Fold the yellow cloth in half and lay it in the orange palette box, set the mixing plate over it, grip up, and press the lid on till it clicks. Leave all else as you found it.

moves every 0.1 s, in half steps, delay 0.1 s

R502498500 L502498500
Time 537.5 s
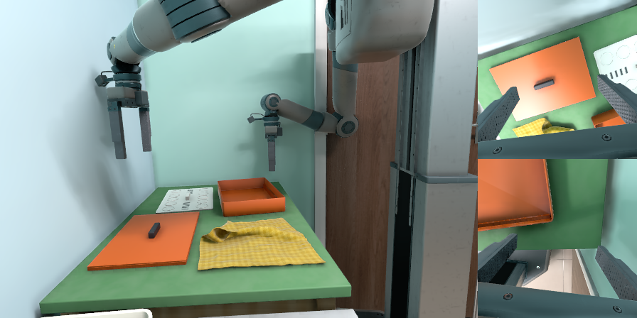C510 R531556531500600500514500599128e611513546 L426524435500600500514500599128e483453372

B499505499
B496517497
B492532494
B489544491
B487551490
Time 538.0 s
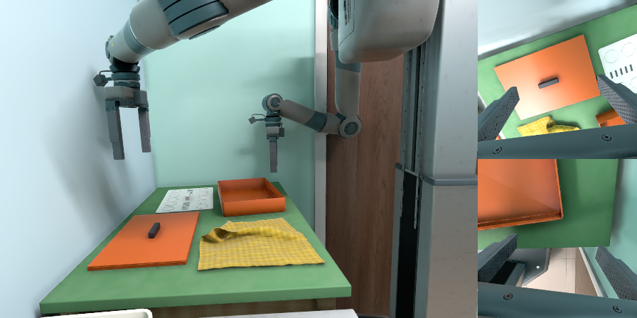C510 R534556521500600499515501599128e614513533 L427524427500600499515501599128e483453361

B487550491
L502498502 B489543492
B493530494
B497514497
hold
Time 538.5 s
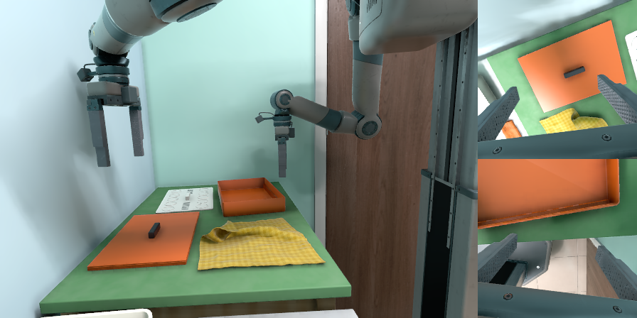C510 R538555500500600501518499598128e618513513 L429524409500600501518499598128e483453345

hold
hold
hold
hold
hold
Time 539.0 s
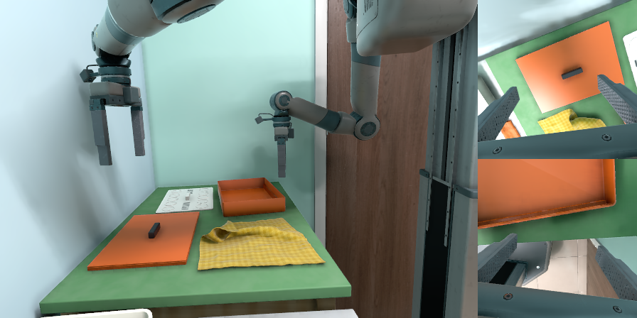C510 R538556502500600500518500598128e618513514 L429523411500600500518500598128e483453345

hold
hold
hold
hold
hold
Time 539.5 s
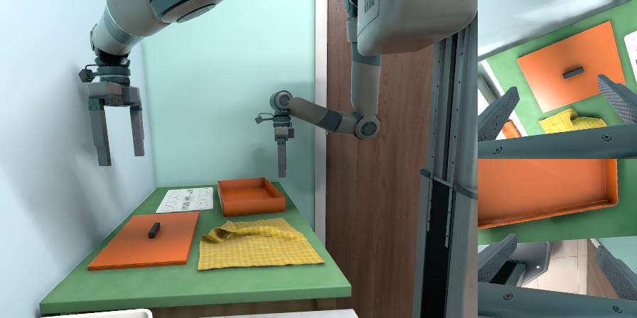C510 R537556502500600500518500598128e618513514 L429524411500600500518500598128e483453345

hold
R490498492499502506500 L513502494500502500500
R479498486498504511500 L528508489500506500500
R465498478499506516500 L557520479500512500500
R456496471498506521500 L582528471500518500500
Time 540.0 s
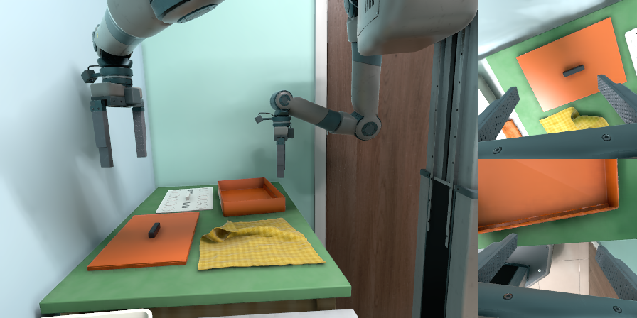C510 R535556501497600499519501598128e618514513 L431525410500600500520500598128e484453344

R449496467498508525500 L601536461500524500500
R444494463497508527500 L608540458500528500486
R444496463497508529500 L607538460500536500500
R444494462497508529500 L601536463498542500480e533516437
R448496461497508529500 L595534466498546500500e530510442
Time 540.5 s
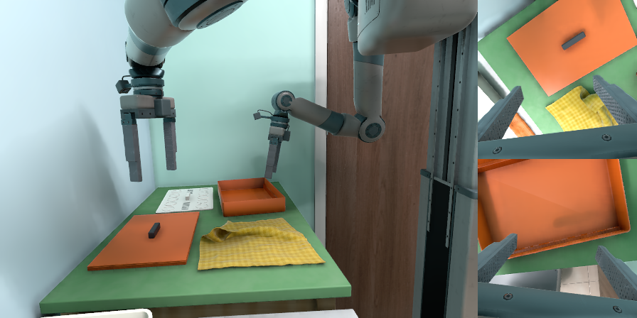C510 R523555493477597498524508597128e619516505 L454533401499600500542501591103e493461326

R452494458497510527482 L593534466498546500489e529508446
R459496457495516517500 L593534466500546500500
R465496454493522507476 L593534466500546500490
R471496451494524499500 L593534464498548498500
R476496447493526495483 L591532467498548500489
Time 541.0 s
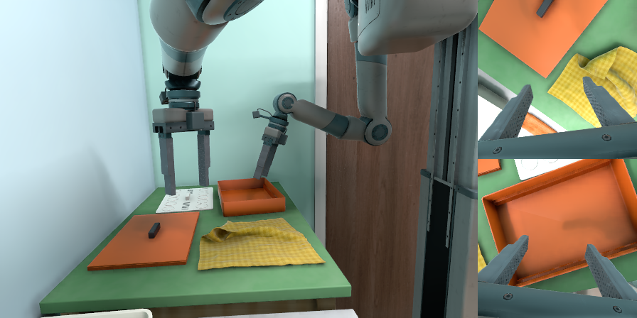C510 R514555483466594498535514593093e617518493 L473541394498600499570502571082e499463314

R480498447493528493500 L591534467498548500500
R482496446493528495485 L593534466498548500489
R484496448493526495500 L593534466498548500500
R487498450493524495488 L591532467500546500488
R490498457495520495500 L588530470500544500500
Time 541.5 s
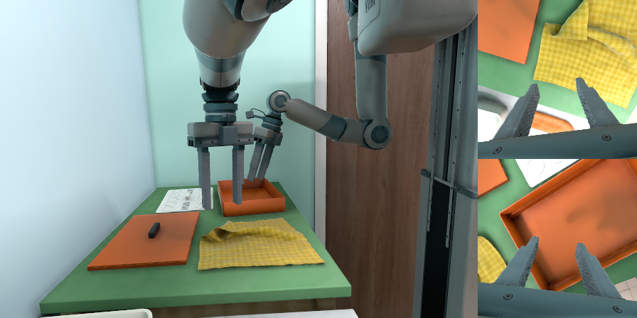C510 R510554472470595500553517583049e609520478 L492548387496600499591504542048e507465305

R491498465495518497500 L580528473500540500500e525500471
R494498477498512498500 L563522480498532500500
R495498487498508498500 L544514486498522500500
R499498494 L525506493
hold
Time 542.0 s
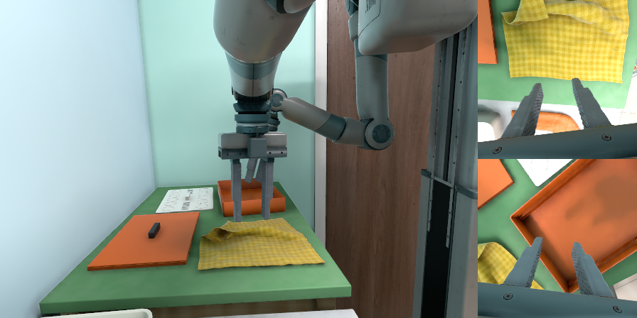C510 R508554467472596500560517578049e606519471 L504553382496600499598504521048e511465301

hold
hold
L502498502
hold
L503498504
R505498503
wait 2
L504496501
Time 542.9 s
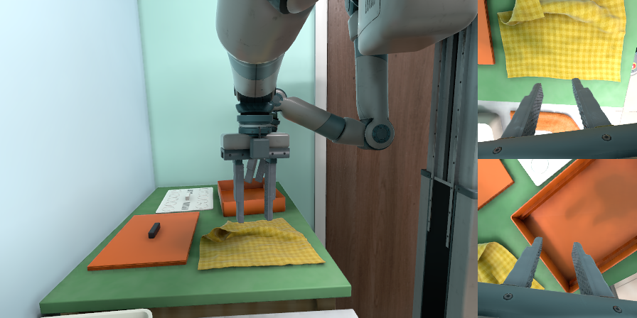C510 R508554467472596500560517578049e606519470 L505553382496600499598504521048e511465301

hold
hold
hold
R500498498498502500500
R496498489496506501500e488502500
R489498474494510499500e480502502
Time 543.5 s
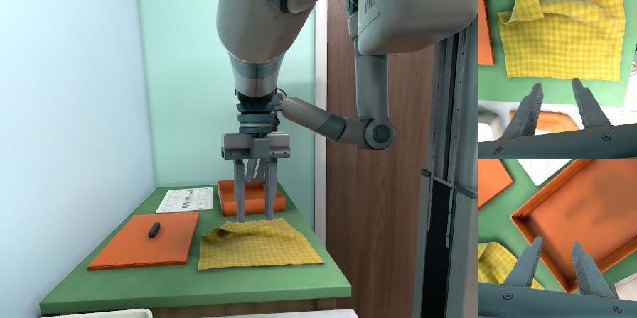C510 R508554466472596500561518577049e606519470 L505553382496600499598504521048e511465301

R482498459491514498500e468500504
R477498443487520496500e458500502 L500498502
R473496432485524495500e447498502
R471496422484528493500e442498503
R470494416484532491500e433496502
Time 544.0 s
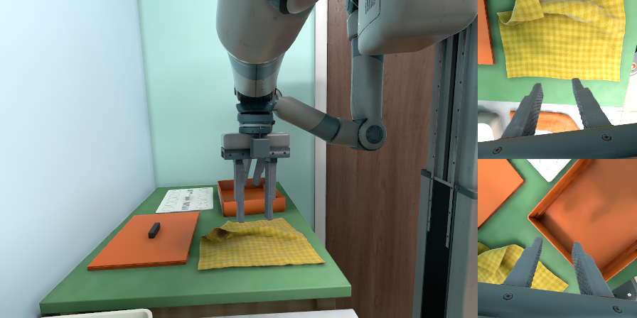C510 R503554454475597496572522565049e598519471 L505553382496600499598504521048e511465301

R474494415486536490500e431494503
R477494417486538490500e429492503
R482494422490538490500e432490504
R485496432492536489500e434490504
R487496441494534491500e438488503
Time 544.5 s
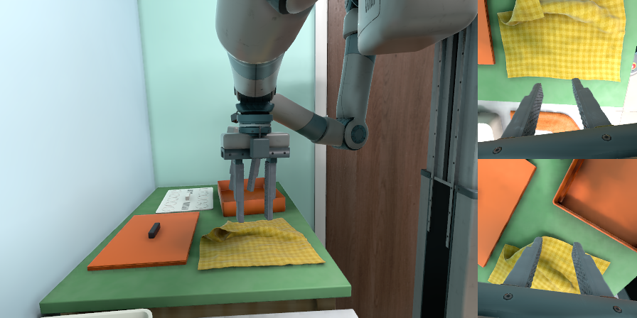C510 R497553436481598494589520542049e584518471 L505553382496600499598504521048e511465301

R491498451496532491500e444488504
R493498461499528492500e450488503
R497498470499524494500e460490503
R498498480499518496500e470492502
R500498490e482496501
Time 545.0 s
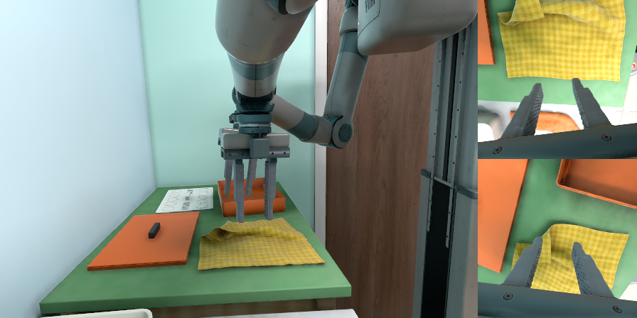C510 R495553428485599496596516524049e575516471 L505553382496600499598504521048e511465301

Re490498500
R502498500500502500500
hold
hold
R502500502 L502500502500502500500
R507508503500498498500 L505510503500504500500
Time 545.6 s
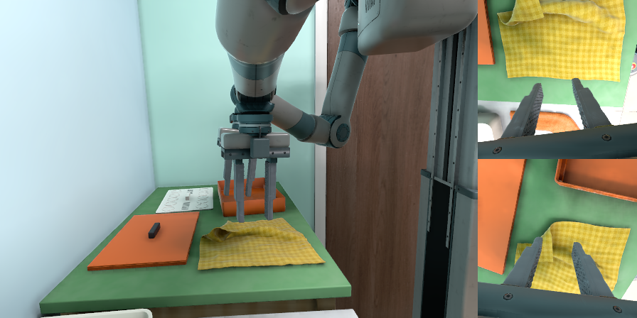C510 R495553427486599497597515520049e573515471 L505553382496600499598504521048e511465301

R513522506501498494500 L507524505500508498500
R524548510502498487500 L512552508499516496500
R533572514505496481500 L514576510501522494500
R535588516505496481500e506502509 L516590509501522496500
R531590515503496483500 L514590508501518496500
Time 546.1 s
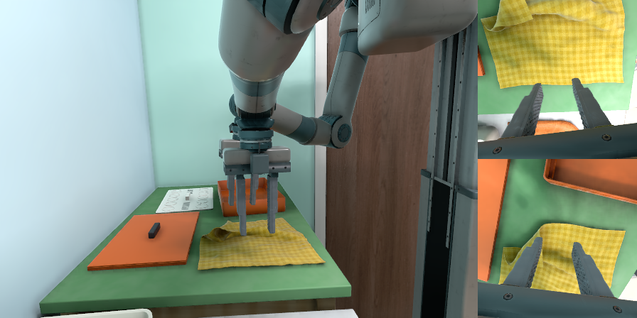C510 R500564429495600499597505523049e574516472 L507564383499600500600501510048e512470304

R522576508502498489500 L509574506
R513558504 L507558503
R506540501 L502540502
R502530502 L502530502
R502518502 L502518502
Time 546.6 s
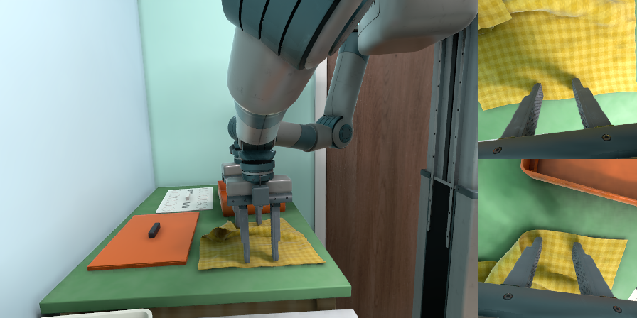C510 R502577430500600500597500523049e576516473 L508577384501600500600499505048e514475307

hold
hold
hold
R502498502
R500492500
R489492498
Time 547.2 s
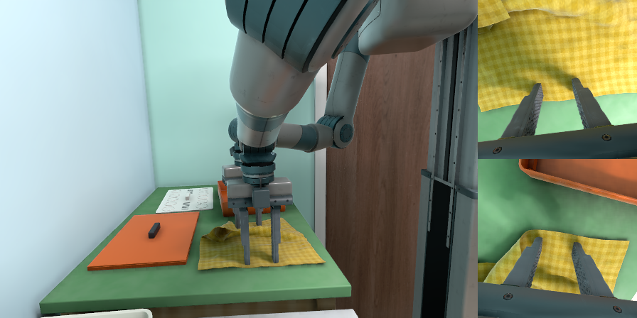C510 R502577430500600500597500523049e576516472 L508577384500600500600500505048e514475307

R479492494
R470494491
R470498491
R477506496
R487512498
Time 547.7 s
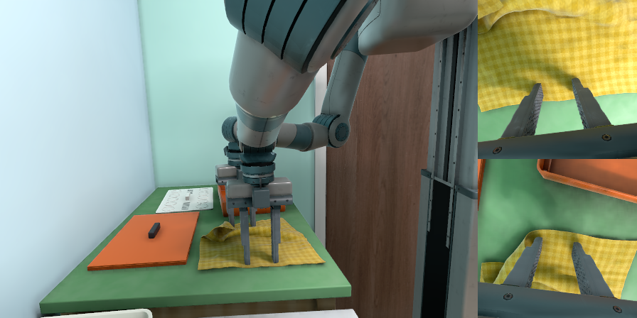C510 R497577428500600500597500523049e571515470 L508577384500600500600500505048e514475307

hold
R500508500498500500490 L502508500500500500490
hold
R500508502500500500490 L500510500500500500490
R502508502500500500490
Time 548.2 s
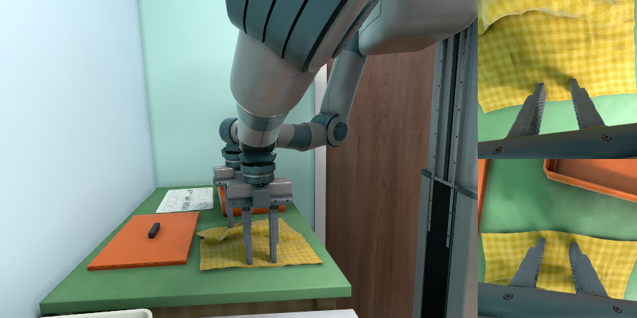C510 R496577428500600500597500523039e570514470 L508577384500600500600500505031e514475307

R502508502500500500490 L502508500500500500490
R502508502500500500490
R502508502500500500490 L502510500500500500490
R505508503500500500490 L502508500500500500490
R505506503498500500490 L502508500500500500493
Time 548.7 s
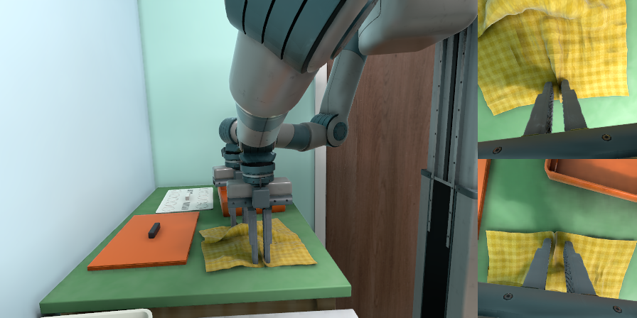C510 R496577428500600500597500523013e570514470 L508577384500600499600500505014e514475308

R505506503498500500494 L502506500500500500493
R505504503500500498494
R505504503500500498500
hold
L500506500500500502490
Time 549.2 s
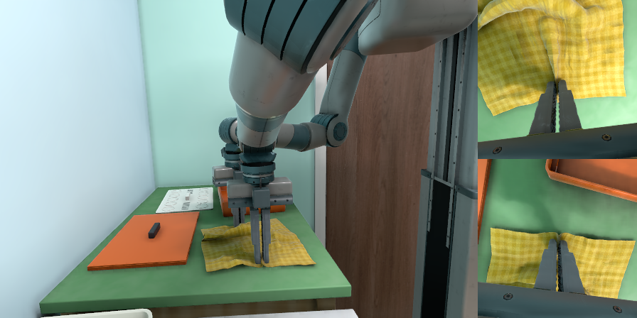C510 R496577428500600500597500524004e570514470 L508577384501600500600499505006e514475308

hold
hold
hold
R505492505500500502500e502502512 L498492498
R502476510499500506500 L496476499500498502500
R499442514496500513495 L492442499501494504500
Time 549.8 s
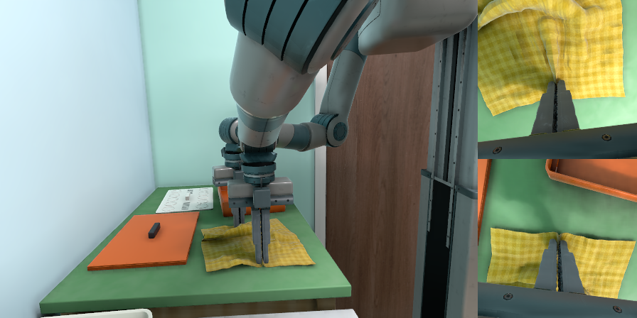C510 R496577428499600500597501523003e571515471 L508577384500600500600500505002e514475307

R493410520496502521500 L491408504499490506500e483462483
R492386524495502525500 L491384504499488506500
R491372526493502530500 L491372504497488507500
R489366530493502530500e510504533 L488366502497488507500
R488364533494502532500e504502534 L487364506497488507500
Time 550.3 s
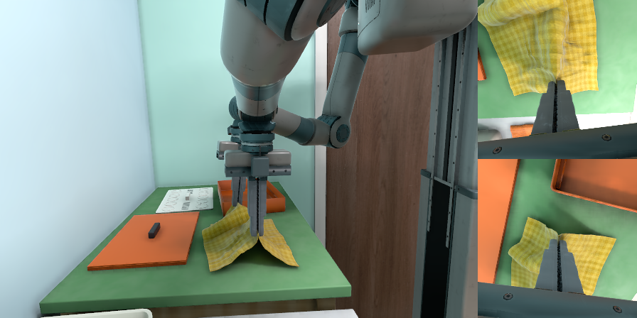C510 R494556432483598496596518522003e576516477 L505556384495600499599505512002e510466303

R485372550493504530500e499500541 L484372525499488506500
R484388570493504528500e501500551 L483386550499488506500
R486420598495504519500e502498567 L481420585499494504500
R486454621498504513500e507496580 L480454613
R486480635499504506500e510494588 L479480630498502502500
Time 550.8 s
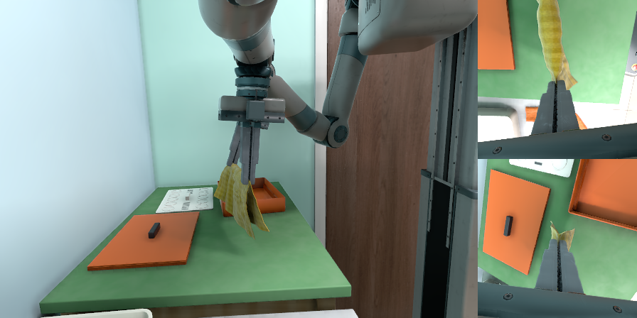C510 R491533446464593492591537519003e577516489 L501533393491600499598509519002e500462314

R485492639501504504500e515490591 L480492636498504502500
R487498639500504502500e519488590 L482496635500504502500
R489498638501506504500e521484590 L484498635500504502500
R489498638 L482498635500504502500
R489498638501506504500 L481498638500504502500
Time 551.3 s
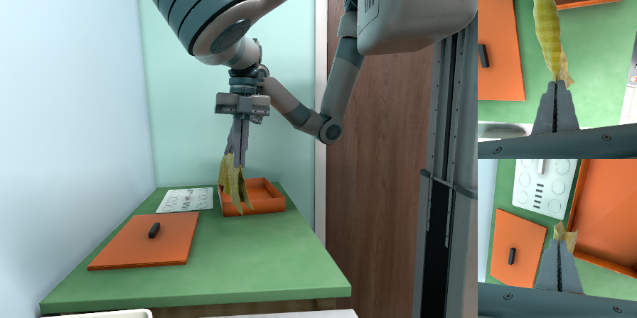C510 R487532475462592493591539516003e581514508 L497532422491600498598510517002e491467343

R487498639 L481498638502504502500
R487498637500504502500 L482498635502504502500
R487498630500504502500 L483498627502504502500
R490498620501504504500 L485498615e498488612
R493498593 L488498588
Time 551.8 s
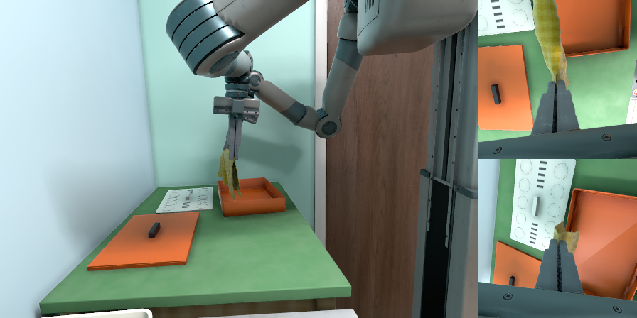C510 R484532504461592494591540513003e585509524 L492532451490599498599510514002e489467370

R495498562 L493498560502502502500
R498496531502502502500 L495500529
L498500509
hold
R502498498 L502498498500500500500
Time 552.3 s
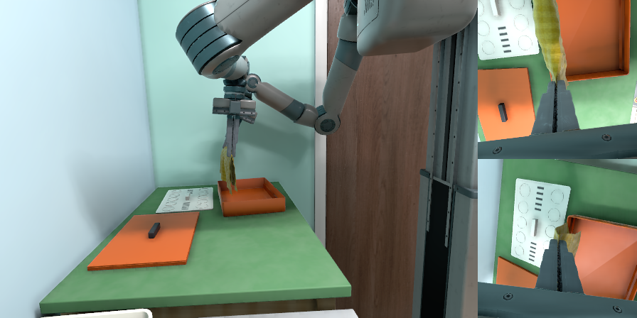C510 R483532515459591495590541512003e587508528 L491532461490599499599511513002e489466378

hold
hold
hold
L501498496
R501498496 L501498492
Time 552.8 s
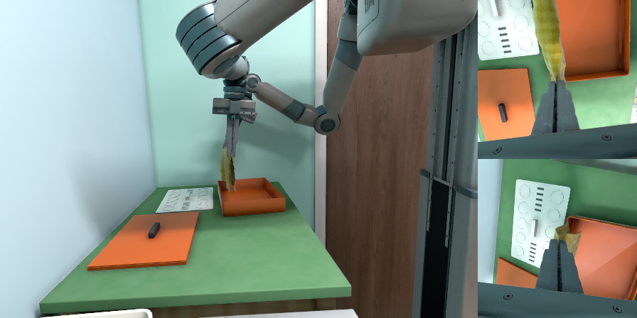C510 R483532515459591495590541512003e587508528 L491532462490599499599510513002e489465378

R501498494
hold
hold
hold
hold
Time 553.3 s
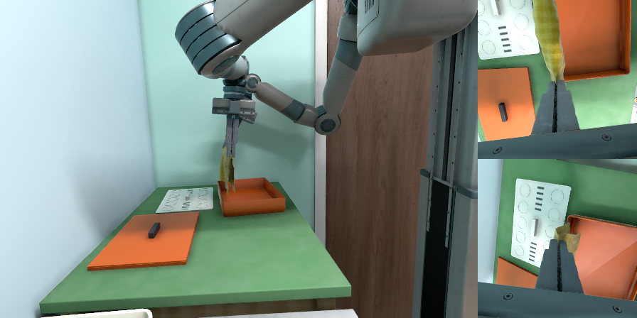C510 R483532514459591495590541512003e587508528 L491532461490599499599510513002e489465377

hold
R502506498500500500500 L503510495
R504520497e507498503 L503524495
R504544499 L505548495
R506564501500500500500 L508568497
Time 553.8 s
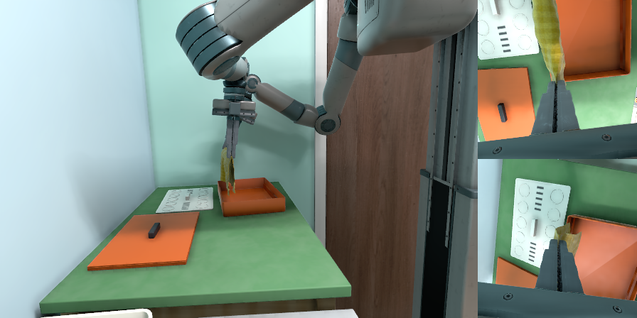C510 R483534514460591495591541512003e588508528 L491534461490599499599510513002e490467377

R514580499500500498500 L516584497500498500500
R525586502499500496500 L526590499
R543582504502500491500 L545586502500498498500
R558574506504500487500 L562576505
R571568507503500483500 L571568507
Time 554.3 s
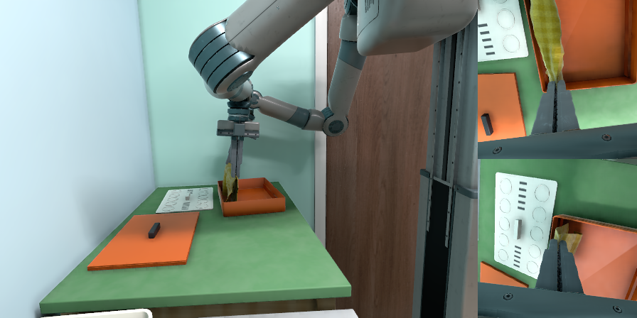C510 R488551515463593494592537513003e596510525 L496552461491600498599510514002e497477379

R575566509503500483500 L572566507501500504500
R575566509503500483500 L572566507499500508500
R572566507503500485500 L570564505500500510500
R569564508501500486500 L569562508498500513500e544538527
R564560506502500487500 L564558506498500513500e542534527
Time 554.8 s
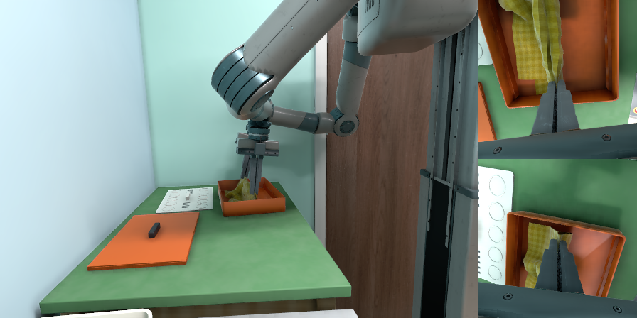C510 R503566517474597496596526513003e606510525 L511566463487599498598513514002e506486383

R552546507502500489500 L552546505500500510500
R537532503503500493514 L537532503499500508514
R520516500501500496500
R510506498 L510506498
hold
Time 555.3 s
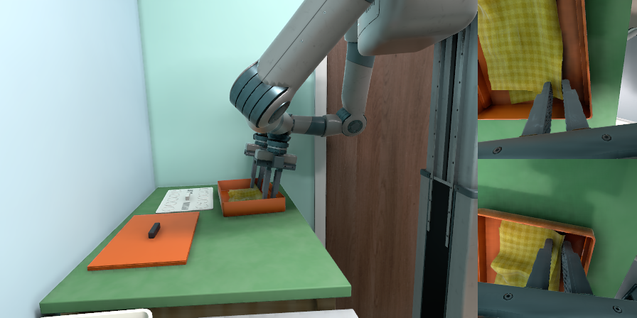C510 R512574518480598497597520514017e610510525 L519574464480598497597520514016e511491386

hold
hold
hold
hold
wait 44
R508490499 L508490499
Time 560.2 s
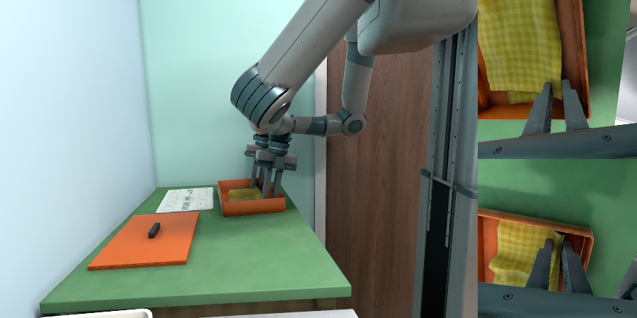C510 R512574518480598497597520514017e610510525 L520574464480598497597520514016e512491386

R516478501500500500509 L516480499500500500509
R523462502 L522462500
R520448500e510488521 L520448500
R497432496500500498500e481490520 L499430492
R468424492501502496508e444496514 L472424481500502498508
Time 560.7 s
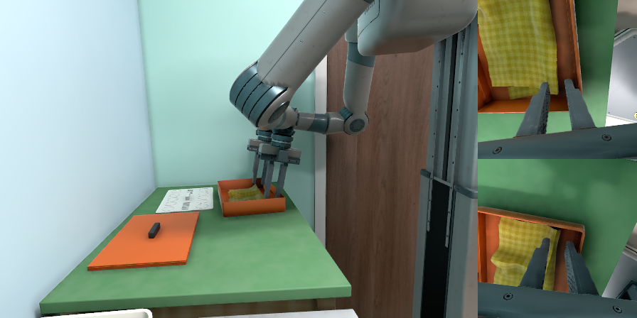C510 R515566518480598497597520514026e612508528 L522566465480598497597520514025e510489386

R428442485501502494500 L437442465501502496500
R398470478502502491500 L408468452501504494500
R381490473502502489500 L392488443501504492500
R375496472502502489500 L386494442501504492500
R375498474500500490500 L388498441501502492500e457458433
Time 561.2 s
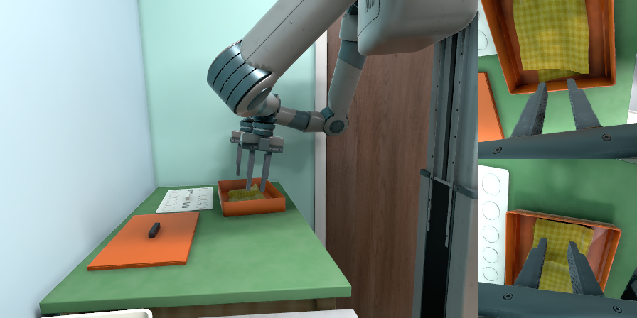C510 R494560515487599498598513512034e587509524 L504559455485599498598515511033e500482374

R378498476501500492509 L386496442501502492500
R378498476502502491500 L386496442501502494500
R375498474502502491500 L386496442503504493509
R375498472502502491500 L387498440503504493500
R375496472502502491500 L385496440501504492500
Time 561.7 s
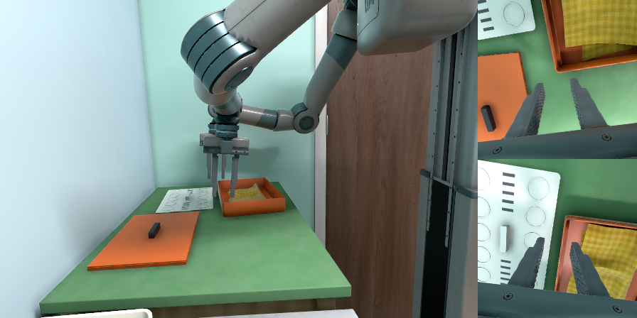C510 R468560510494600499599506511043e556503516 L480559444491600499599509509042e493473361

R383496475502502491500 L385496440501502492500
R394496479 L386496442501502494500
R422498484501500496500 L387496441501502494500
R447498489 L387494441501504494500
R473496495 L394494446501504494500
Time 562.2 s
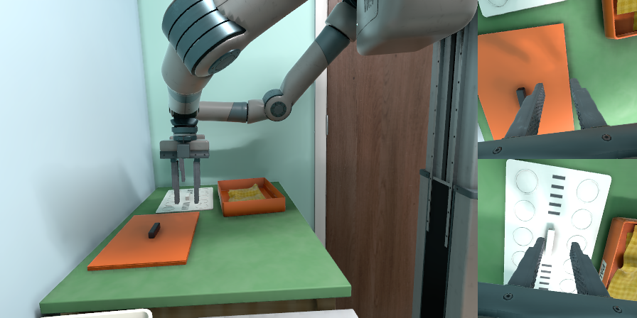C510 R447561506500600500599500511043e533489507 L455559431497600499600503507042e489467356

L406496452501504496500
L428496464502502498500e487480517
L453496474
R504498499500500500500 L475498484500500500500
hold
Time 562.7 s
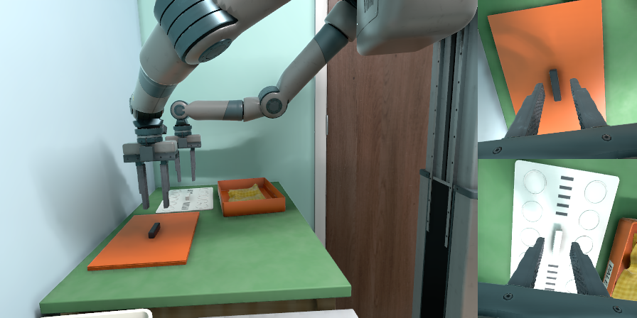C510 R445560505500600500599500511043e531488506 L440559424500600500600500505042e487463357

hold
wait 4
R502496500 L502496502
hold
hold
R504506497
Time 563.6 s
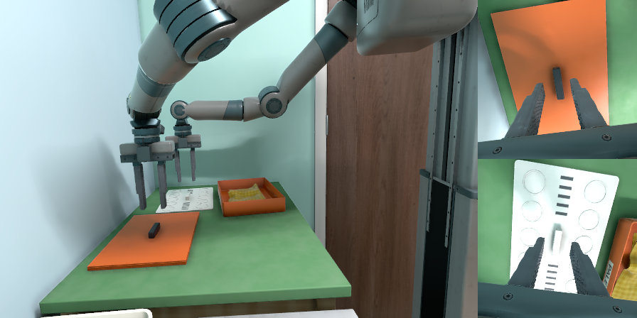C510 R445560505500600500599500511043e531488506 L439558424500600500600500505042e487463358

R505518493
R505538485
R507552480
R505558483
R506554487
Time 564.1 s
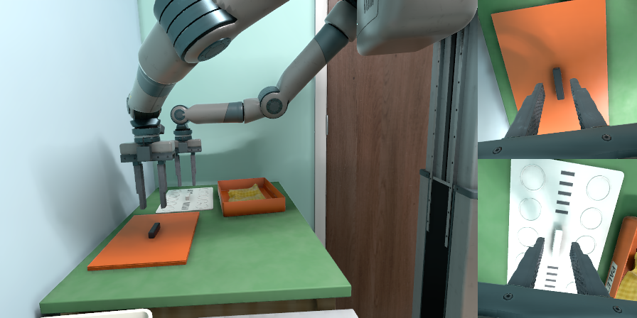C510 R446567503500600500599500511043e531489503 L439558424500600500600500505042e487463358

R505544493
R504532497
R502518500
hold
hold
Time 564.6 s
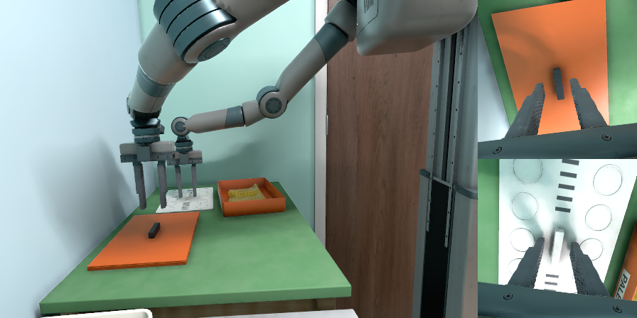C510 R446575502500600500599500511043e529488501 L439558424500600500600500505042e487463358

R504498499500500500478
hold
hold
hold
R504496497500500500480
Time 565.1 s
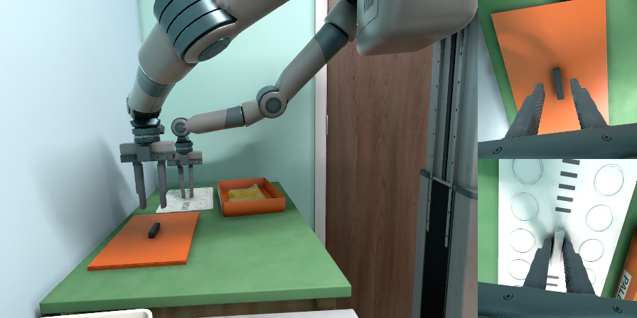C510 R446576502500600500599500511021e529488501 L439558424500600500600500505042e487463358

hold
hold
hold
R502494500
R502484500
R502466500e498494513
